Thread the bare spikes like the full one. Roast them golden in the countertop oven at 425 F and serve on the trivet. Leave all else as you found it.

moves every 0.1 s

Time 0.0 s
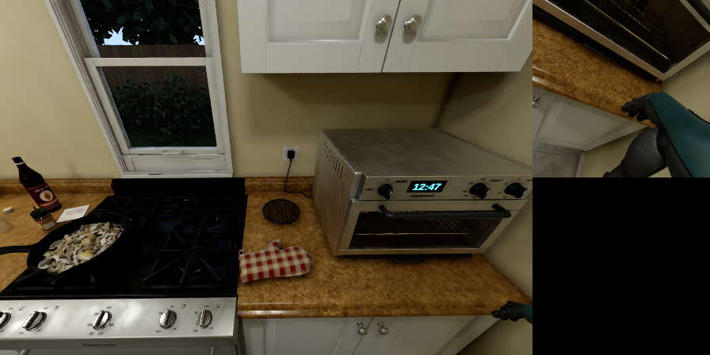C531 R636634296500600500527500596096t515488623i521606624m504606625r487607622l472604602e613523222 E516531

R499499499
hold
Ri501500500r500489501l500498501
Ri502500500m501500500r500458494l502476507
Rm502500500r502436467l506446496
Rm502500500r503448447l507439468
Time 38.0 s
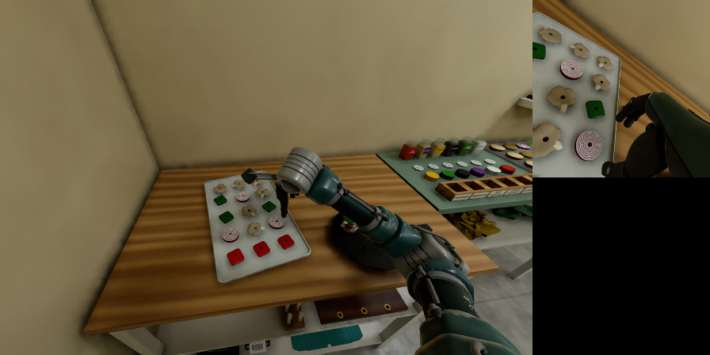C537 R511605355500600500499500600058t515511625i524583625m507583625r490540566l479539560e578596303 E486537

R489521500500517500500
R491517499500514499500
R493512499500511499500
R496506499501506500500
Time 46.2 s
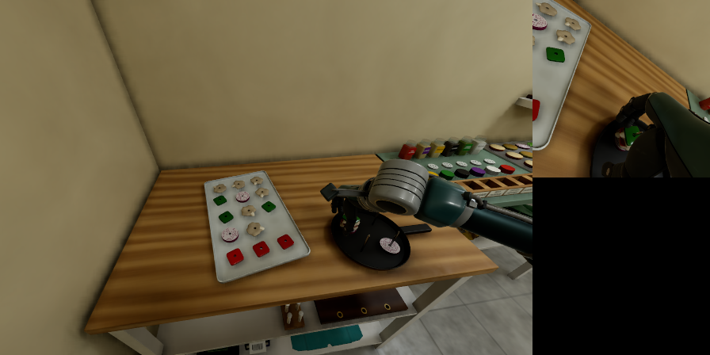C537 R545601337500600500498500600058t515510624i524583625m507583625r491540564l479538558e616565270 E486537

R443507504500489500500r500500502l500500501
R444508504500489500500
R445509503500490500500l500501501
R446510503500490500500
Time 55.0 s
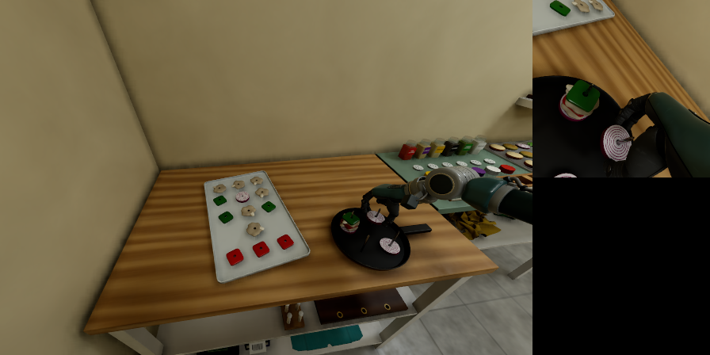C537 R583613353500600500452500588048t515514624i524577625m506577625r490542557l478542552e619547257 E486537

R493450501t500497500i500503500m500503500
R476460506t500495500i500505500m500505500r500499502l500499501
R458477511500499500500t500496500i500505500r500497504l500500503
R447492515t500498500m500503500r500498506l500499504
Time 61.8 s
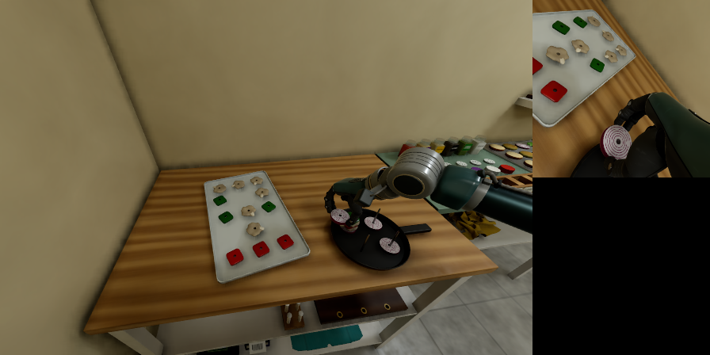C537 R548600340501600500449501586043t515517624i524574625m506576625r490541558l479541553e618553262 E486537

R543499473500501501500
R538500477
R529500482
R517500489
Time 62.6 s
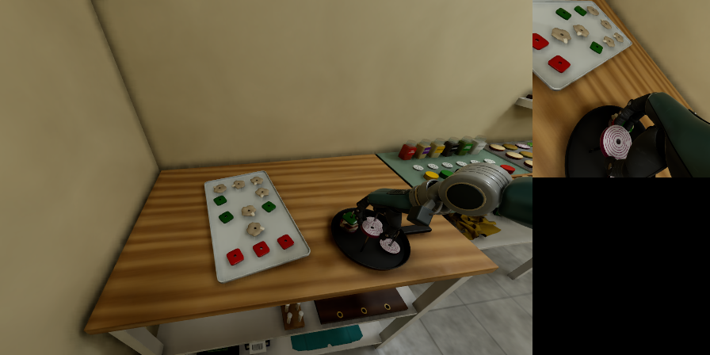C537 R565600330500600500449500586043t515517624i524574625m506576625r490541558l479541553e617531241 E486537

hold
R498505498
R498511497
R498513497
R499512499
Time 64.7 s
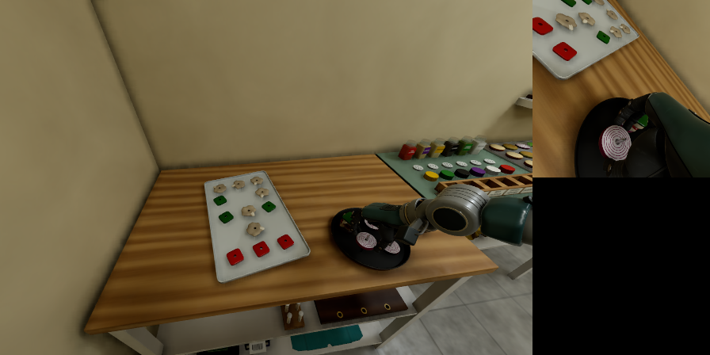C537 R565609330500600500450500586047t515515625i524576625m506578626r490541558l479541553e617532245 E486537

R482460504500505500500t500495500i500506500m500506500r500500501l500500501
R467473508500510500500t500496500i500506500r500500503l500498503
R455489510499513500500m500503500l501498503
R452499512500514500500l501498503
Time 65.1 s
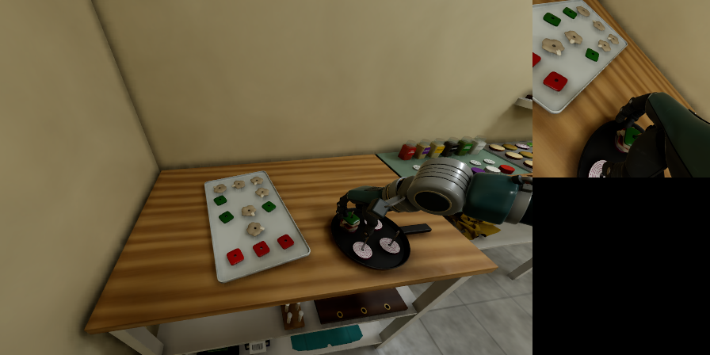C537 R552600333501600499462501592057t515511625i524582625m506583626r490541561l479539555e618535250 E486537

R458504511500512500500r500500502l501499503
R466505509501511500500i499500500r500500502l500500502
R471505506500510500500r500500502l500500502e483584543
R467506506500510500500r500500502e472571545
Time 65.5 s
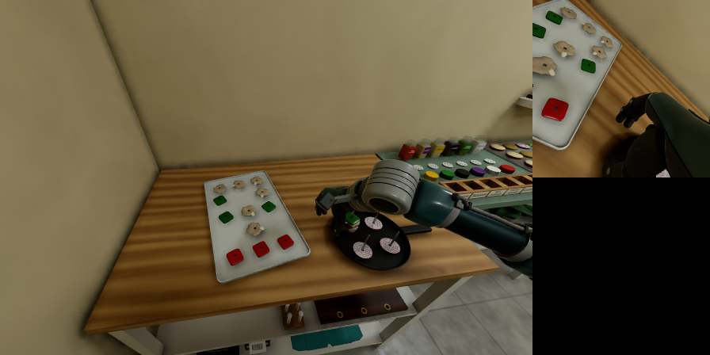C537 R539602336500600500475500597057t515511625i524582625m506583626r490541563l479538558e615569270 E486537

R458508509500511499500r500500502l500500502e459562552
R450511510500513499500r500500502
R447512511500514499500r500500502l500501501
R448512510500515499500
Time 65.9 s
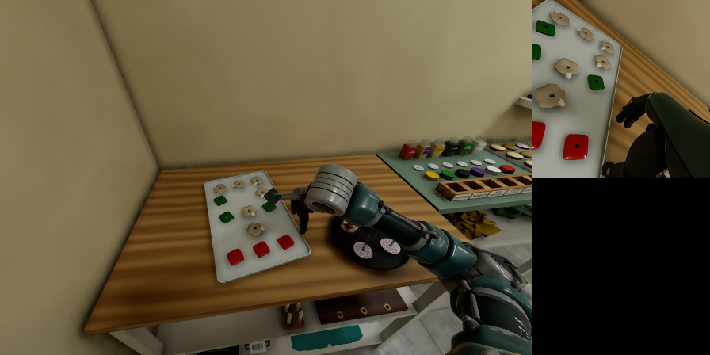C537 R519607342500600499496501600057t515511625i523582625m506583626r490541565l478539560e595592292 E486537

R449512510501515499500e442520539
R449512510501514499500e449503536
R451511511501514499500e455487534
R456510510500513500500e459482529
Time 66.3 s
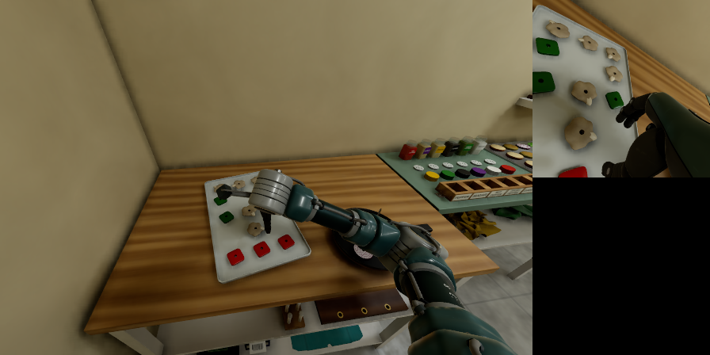C537 R499611347501600500517500599057t515511625i523582625m506583626r490541566l478539560e573594308 E486537

R465508507500511500500e468485521
R476506504500507500500e478490513
R488502501e490494506
hold
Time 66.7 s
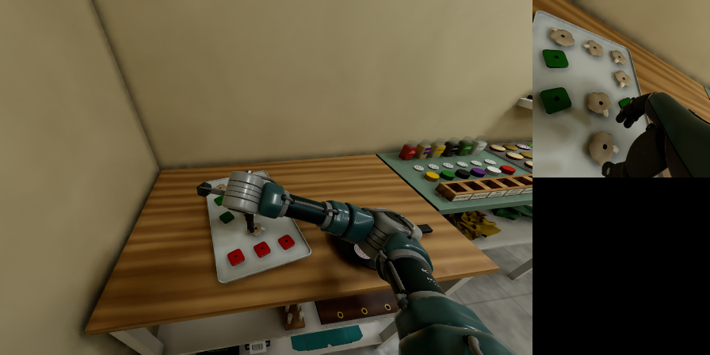C537 R491614348501600499525500597057t515511625i523582625m506583626r490541566l478539560e563590314 E486537

hold
hold
R498510498e503500499
R496521497e505499499
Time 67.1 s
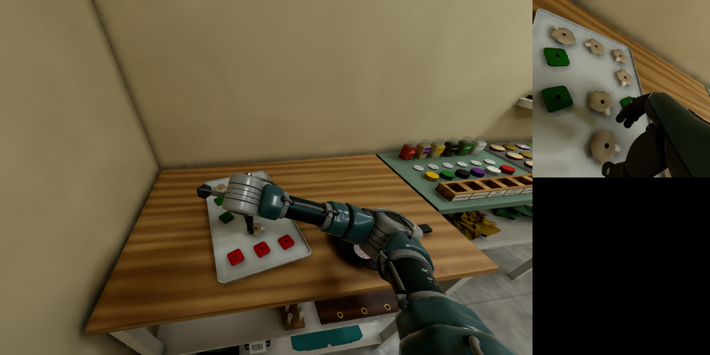C537 R491616348501600499525500597057t515511625i523582625m506583626r490541566l478539560e563590314 E486537

R497525497e505501498
R498520498
R499511499
R499504499
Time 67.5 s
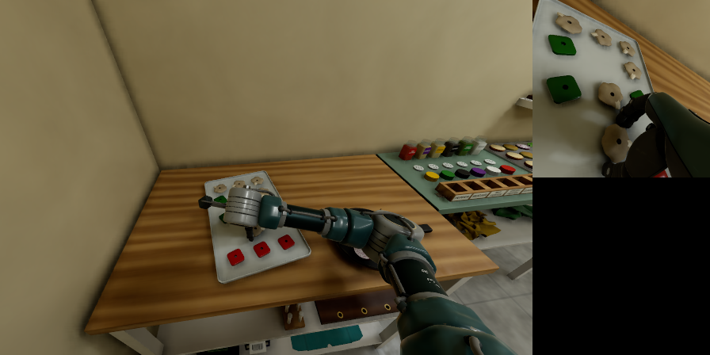C537 R490623348501600500525500597057t515511625i523582625m506582625r490541566l478539560e564591313 E486537

hold
hold
R499500499t500505500i500495500m500495500
R499499499
Ri500495500
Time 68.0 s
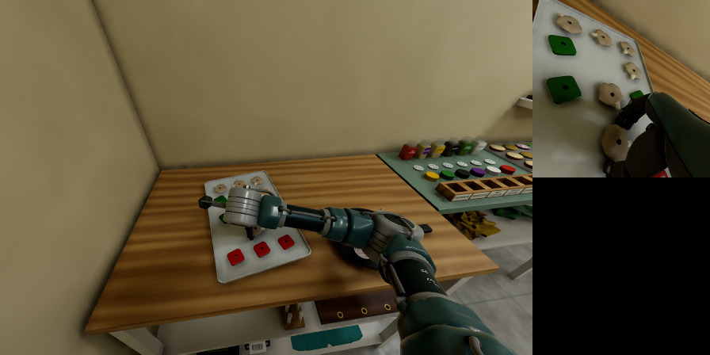C537 R490623348501600500525500597050t515514625i523578625m506579625r490541566l478539560e564591313 E486537

Rt500504500i500495500m500495500
Rt500504500i500495500m500495500
Rt500504500i500495500m500495500
Rt500499500i500496500m500501500
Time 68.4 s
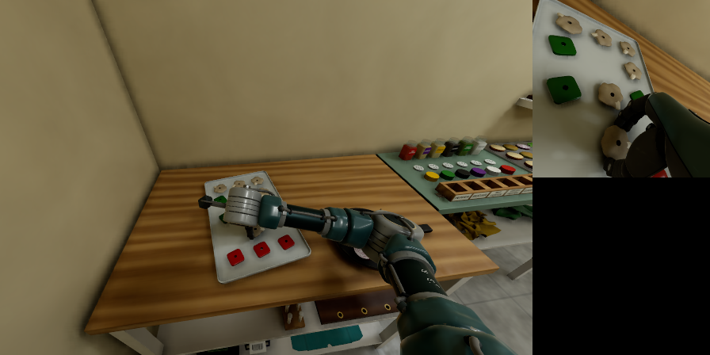C537 R490623348501600499525500597044t515516625i523573625m506576626r490541566l478539560e564591313 E486537

Ri500496500
Ri500495500
Rt500505499i500499500m500497499
R500498499t501511499i500499500m500495499r500500498l501500498
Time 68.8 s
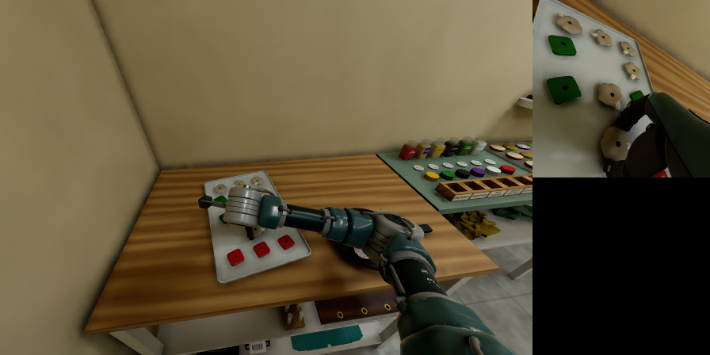C537 R490623348500600499525500597043t515515624i524571626m506575625r490541566l478539560e564591313 E486537

R500495499r500500497
R501483499i500497499m500496499l501500497
R505472498i500496499m500495499r500500497e505481506
R520468495t500507499r500500497l500500498e524466503
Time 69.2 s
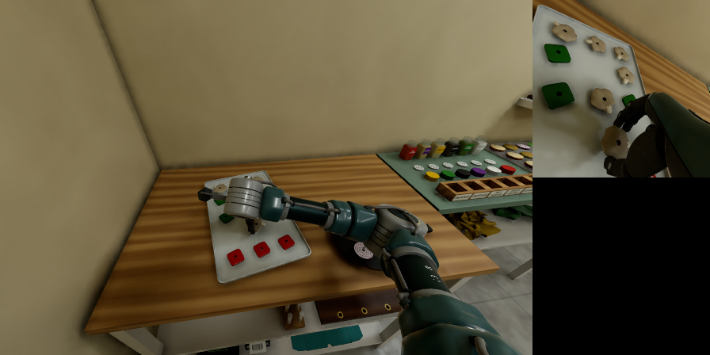C537 R491617348500600499525500597041t515518625i524572625m506575625r490541563l479539557e565587314 E486537

R537471493l500500498e542463494
R550478492r500500497l500500498e550472483
R554484491
R554487491r500501498l500501498
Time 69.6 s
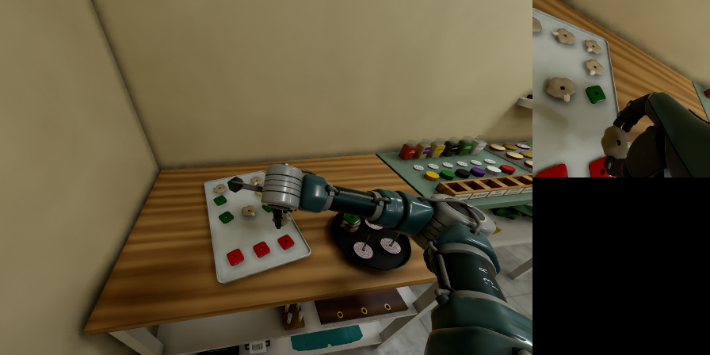C537 R512607345500600500525500597041t515518624i524571625m506575625r490540559l479539554e583575309 E486537

R553487490
R554487490
R554487491t501507499i499496499r499501499l500501499
R555489491
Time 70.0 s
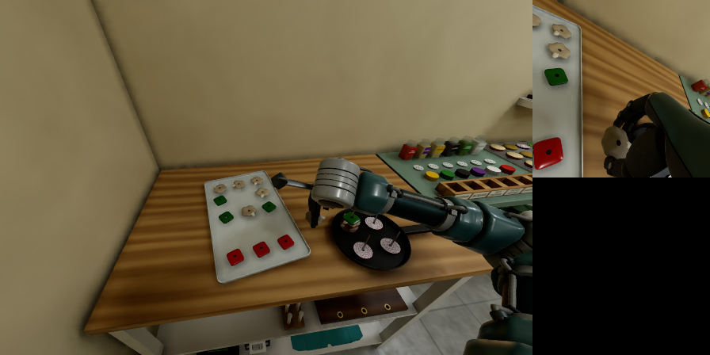C537 R531602341500600500525500597040t515518624i524571625m506575625r490542558l479541553e603569292 E486537

R555491491
R555493490500500500500
R555495490
R555498490
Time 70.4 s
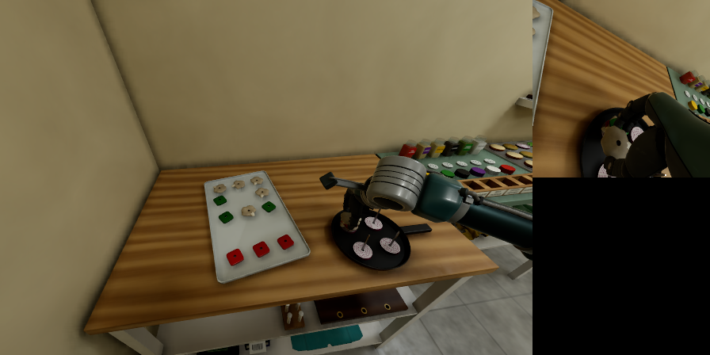C537 R554600338500600500524500597040t515518624i523571625m506574625r490542558l478541552e617560268 E486537

R556500491
R555501491
R553501491
R544501492e501485459
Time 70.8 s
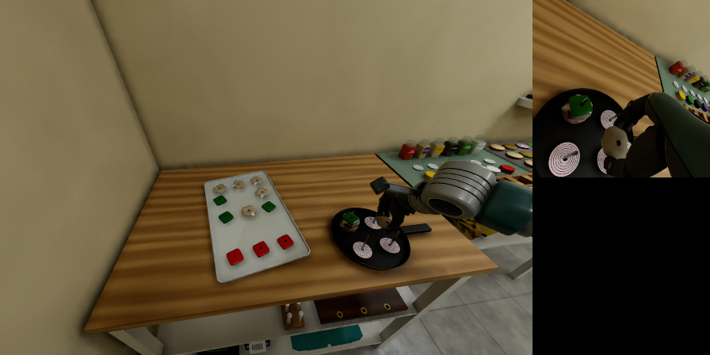C537 R579600334501600500524500597040t515518624i523571625m506574625r490542558l478541552e621548244 E486537

R532501494
R516500497
hold
hold
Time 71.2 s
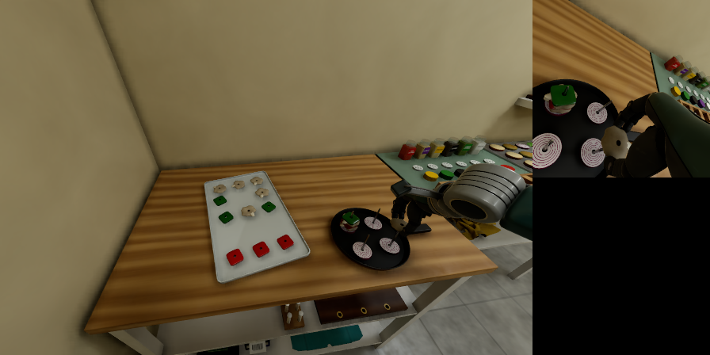C537 R585600333500600500524500597040t515518624i523571625m506574625r490542558l478541552e620546237 E486537

hold
R499499499
R500500499
R500505499
R501509499
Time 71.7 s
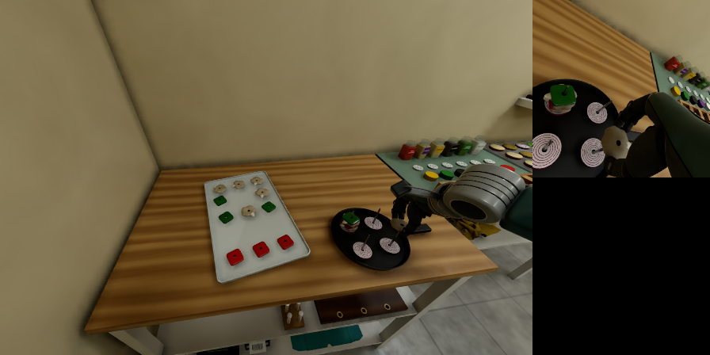C537 R586601333501600500524500597040t515518624i523571625m506574625r490542558l478541552e620546237 E486537

R500511499
R500511499
R499512499t499507499i500497500
R499513499
